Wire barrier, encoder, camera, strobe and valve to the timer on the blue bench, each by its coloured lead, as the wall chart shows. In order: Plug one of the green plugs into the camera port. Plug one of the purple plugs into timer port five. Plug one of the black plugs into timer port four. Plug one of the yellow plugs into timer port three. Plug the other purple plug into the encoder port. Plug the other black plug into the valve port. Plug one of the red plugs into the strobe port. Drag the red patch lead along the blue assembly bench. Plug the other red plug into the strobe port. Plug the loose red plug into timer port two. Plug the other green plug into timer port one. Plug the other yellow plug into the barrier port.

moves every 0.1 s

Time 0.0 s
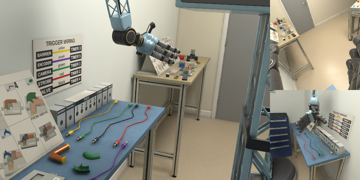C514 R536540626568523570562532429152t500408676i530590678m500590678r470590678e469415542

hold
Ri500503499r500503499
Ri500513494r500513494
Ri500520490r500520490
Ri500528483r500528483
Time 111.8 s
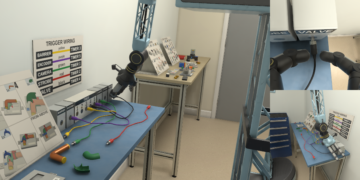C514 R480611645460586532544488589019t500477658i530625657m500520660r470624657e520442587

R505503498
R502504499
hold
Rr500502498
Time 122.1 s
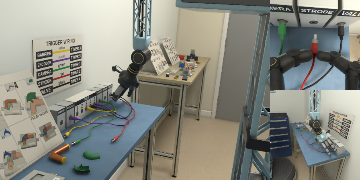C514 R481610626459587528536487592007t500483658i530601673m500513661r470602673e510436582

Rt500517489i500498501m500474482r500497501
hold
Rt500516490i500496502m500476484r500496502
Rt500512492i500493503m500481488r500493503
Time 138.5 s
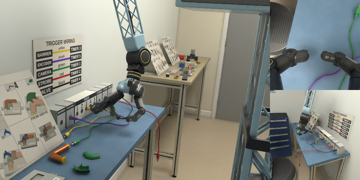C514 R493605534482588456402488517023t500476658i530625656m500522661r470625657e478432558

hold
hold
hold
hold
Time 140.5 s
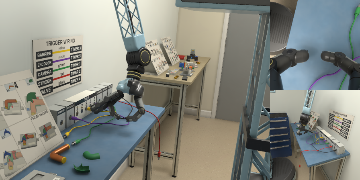C514 R493605534482588456402488517023t500476658i530625656m500522661r470625657e478432558

hold
hold
hold
hold
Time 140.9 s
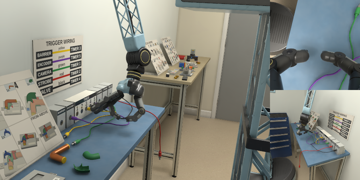C514 R493605534482588456402488517023t500476658i530625656m500522661r470625657e478432558

hold
hold
hold
hold
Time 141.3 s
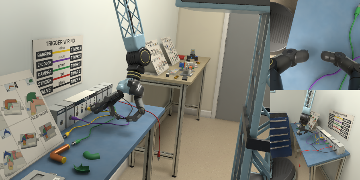C514 R493605534482588456402488517023t500476658i530625656m500522661r470625657e478432558

hold
hold
hold
hold
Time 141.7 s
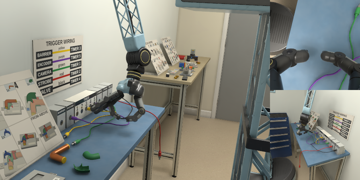C514 R493605534482588456402488517023t500476658i530625656m500522661r470625657e478432558

hold
hold
hold
hold
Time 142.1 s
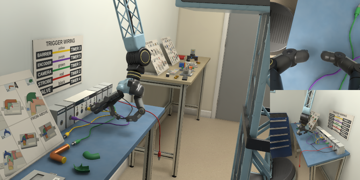C514 R493605534482588456402488517023t500476658i530625656m500522661r470625657e478432558

hold
hold
hold
hold
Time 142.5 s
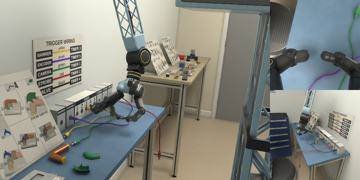C514 R493605534482588456402488517023t500476658i530625656m500522661r470625657e478432558

hold
R503494512500494500500t500499500m500501499
R507487524500488501500t500495500m500505499
R509483535500484501500
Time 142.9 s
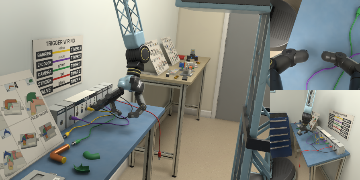C514 R495602540485588454401487506027t500474657i530625656m500524660r470625657e478430557

R510484539500482501500
R511487545500479501500
R512491549500478500500
R512496552500477500500e496512498
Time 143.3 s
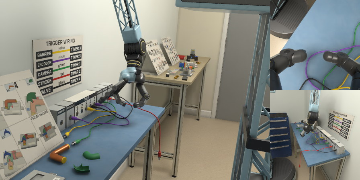C514 R500597559498587452404486478032t500471657i530625656m500527660r470625657e476429555

R512498553500477500500e499517502
R513500554499476501500e502518505
R513500554499477501500e503520506
R512502553500478501500e504522507
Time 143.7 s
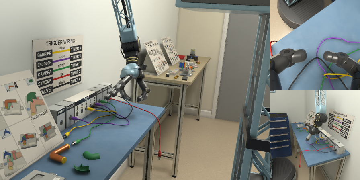C514 R505597581512587452416483448032t500471657i530625656m500527660r470625657e476436557

R512503551500479500500e505522507
R510505548500481500500
R509507544501484500500
R508508538501487500500
